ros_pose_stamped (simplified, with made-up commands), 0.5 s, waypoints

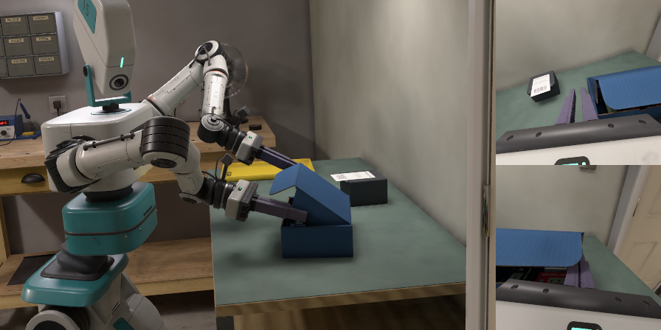R 544 -151 99, 96 -5 -27, -8 -99 -8, 2. L 526 113 141, 88 1 -47, -1 -100 -4, 14. Base. Camera 625 -1552 548, -14 96 -23, 99 12 -7
right_pose: {position: {x: 0.5442, y: -0.1510, z: 0.0988}, orientation: {x: -0.795, y: 0.057, z: -0.604, w: 0.009}}
right_gripper: {position: 0.0022}
left_pose: {position: {x: 0.5258, y: 0.1126, z: 0.1411}, orientation: {x: -0.857, y: 0.017, z: -0.515, w: 0.015}}
left_gripper: {position: 0.0141}
base: {forward: 0.0000, left: 0.0000, turn_left: 0.000}

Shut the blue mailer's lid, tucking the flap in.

right_pose: {position: {x: 0.5447, y: -0.1510, z: 0.0977}, orientation: {x: -0.797, y: 0.057, z: -0.601, w: 0.007}}
right_gripper: {position: 0.0040}
left_pose: {position: {x: 0.5410, y: 0.1086, z: 0.1970}, orientation: {x: -0.915, y: 0.239, z: -0.319, w: 0.059}}
left_gripper: {position: 0.0286}
base: {forward: 0.0000, left: 0.0001, turn_left: 0.000}
